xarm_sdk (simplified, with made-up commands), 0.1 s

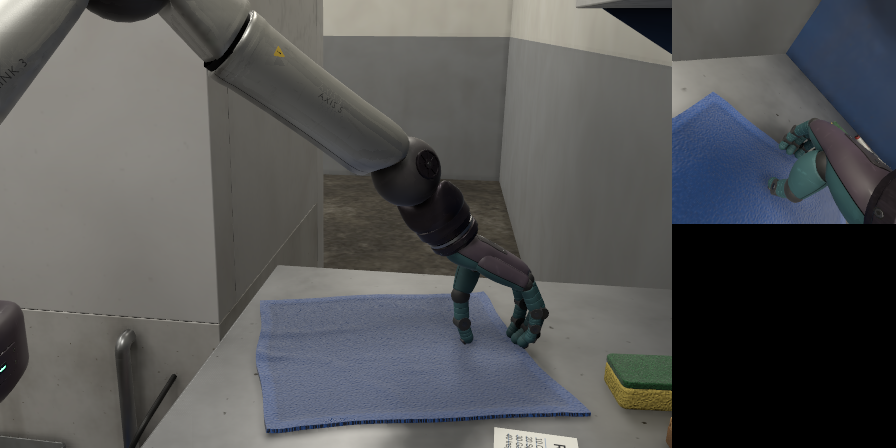R 626 364 17, 2 0 -100, 96 28 2, 44, tips 15 17 125, 21 75 126, 4 76 126, -12 76 122, -28 79 109. Camera 565 -417 375, -16 95 -28, 99 17 0
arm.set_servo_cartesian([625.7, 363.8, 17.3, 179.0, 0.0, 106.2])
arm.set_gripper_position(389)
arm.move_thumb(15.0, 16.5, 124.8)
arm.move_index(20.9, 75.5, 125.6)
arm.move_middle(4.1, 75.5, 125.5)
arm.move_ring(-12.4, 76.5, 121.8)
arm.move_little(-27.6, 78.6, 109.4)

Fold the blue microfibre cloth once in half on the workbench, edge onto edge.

arm.set_servo_cartesian([620.9, 362.7, 14.3, 179.0, 0.1, 106.2])
arm.set_gripper_position(317)
arm.move_thumb(15.0, 21.5, 124.8)
arm.move_index(20.9, 69.5, 125.6)
arm.move_middle(4.1, 70.5, 125.5)
arm.move_ring(-12.4, 71.5, 121.8)
arm.move_little(-27.6, 74.6, 109.4)
